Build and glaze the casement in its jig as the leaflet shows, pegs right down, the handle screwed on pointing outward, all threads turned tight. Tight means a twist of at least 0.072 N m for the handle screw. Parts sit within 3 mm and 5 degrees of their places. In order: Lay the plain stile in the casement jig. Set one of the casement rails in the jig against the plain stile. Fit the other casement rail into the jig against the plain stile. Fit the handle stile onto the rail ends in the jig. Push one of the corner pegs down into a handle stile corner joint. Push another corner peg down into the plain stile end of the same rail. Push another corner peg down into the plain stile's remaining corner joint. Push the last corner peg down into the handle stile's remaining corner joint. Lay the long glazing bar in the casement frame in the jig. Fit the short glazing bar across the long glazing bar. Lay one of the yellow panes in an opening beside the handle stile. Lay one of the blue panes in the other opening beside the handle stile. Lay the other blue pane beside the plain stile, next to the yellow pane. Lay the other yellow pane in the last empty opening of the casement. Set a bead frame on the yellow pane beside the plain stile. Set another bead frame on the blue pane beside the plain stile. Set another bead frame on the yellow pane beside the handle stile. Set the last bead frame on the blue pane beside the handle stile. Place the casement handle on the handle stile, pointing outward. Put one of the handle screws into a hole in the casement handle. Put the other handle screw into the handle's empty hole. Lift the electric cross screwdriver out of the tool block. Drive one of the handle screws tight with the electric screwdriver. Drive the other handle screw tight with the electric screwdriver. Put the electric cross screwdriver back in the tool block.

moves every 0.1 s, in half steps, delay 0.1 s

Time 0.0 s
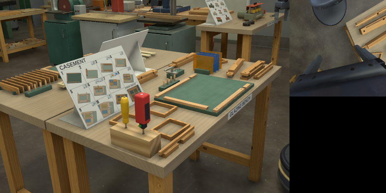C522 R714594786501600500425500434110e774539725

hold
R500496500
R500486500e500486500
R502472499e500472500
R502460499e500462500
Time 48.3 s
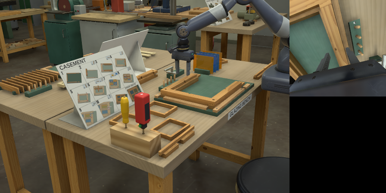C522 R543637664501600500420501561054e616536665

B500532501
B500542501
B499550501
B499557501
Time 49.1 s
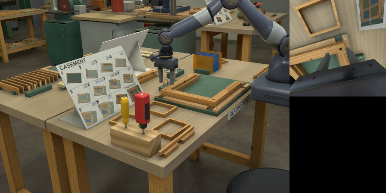C522 R517637628501600500420501560054e593536633

B499563501
B499557501
B500549501
B500541501
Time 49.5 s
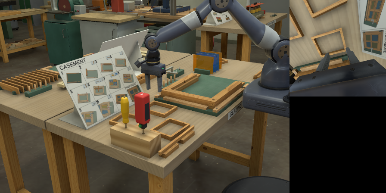C522 R502637606501600500420501560054e577536610

B500531501
B500520501
B500509501
hold
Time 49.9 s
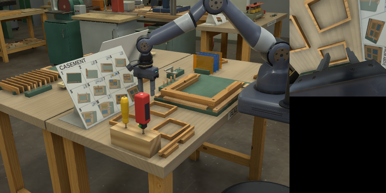C522 R494637596501600500420501559054e568536599

hold
hold
hold
R514498527501500502520
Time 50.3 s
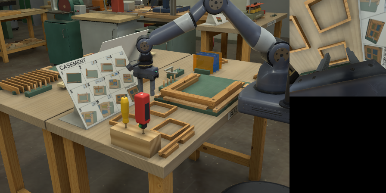C522 R494637596501600500420501559054e568536598

R526498561504500505500
R537496591505500509500
R547498609507500508500
R551498616507502508500
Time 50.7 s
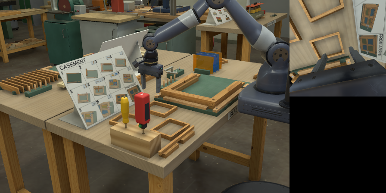C522 R500637611497600503420496559074e572531603

R546498620507502508500
R523498620507500508500
R498498620506500507500
R477500619506500505500
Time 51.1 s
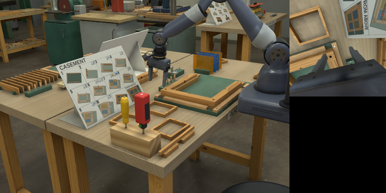C522 R507637637490599507420488559074e578526614

R461498622504500505500
R456498621504500505500
R457498623506500507500
R456498621506500507500
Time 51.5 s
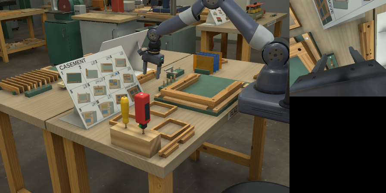C522 R499637664487599510421484559074e575534627

R456498619504500507500
R459498614504502507500
R463500609504502505500
R472512581503500503500
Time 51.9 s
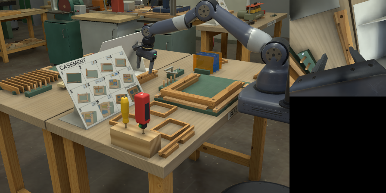C522 R489637690483598513422479559074e570550640

R480524554503500503500
R491528526503500503500
R497526511
R501514502
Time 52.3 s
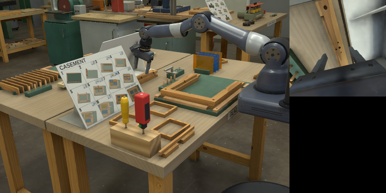C522 R486642700481597514422477559074e566565647

hold
hold
hold
hold
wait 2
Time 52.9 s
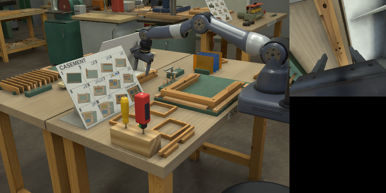C522 R486644700481597515423476559074e566566647

R501498498
hold
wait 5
R499518502
R495540506
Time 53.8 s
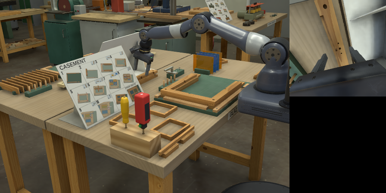C522 R485644700481597515423476559074e566565647

R492550509
R492548509
R495538506
R497524503
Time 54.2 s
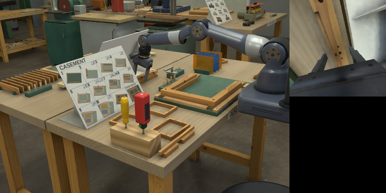C522 R484654701481597514422476559074e564575649

hold
R502502499
hold
R502498499500500500460
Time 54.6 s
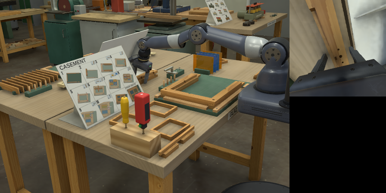C522 R483657702481597515423476559074e563579649

R502498499500500500460
R504498499500500500460
R504498499500500500460
R502498499501500502460
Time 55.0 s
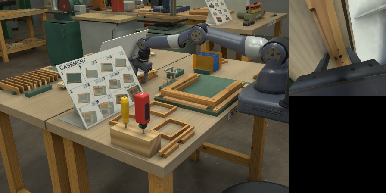C522 R483657702481597514422476559055e563579649

R502500499501500502490
R502504501500500500490
R502504501500500500490
R502504501500500500490
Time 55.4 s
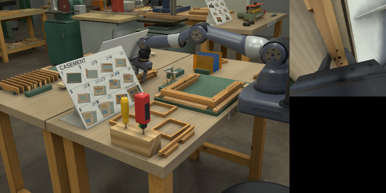C522 R483656702481597514423476559045e563579649

R502504501500500500490
hold
hold
hold
R502478501
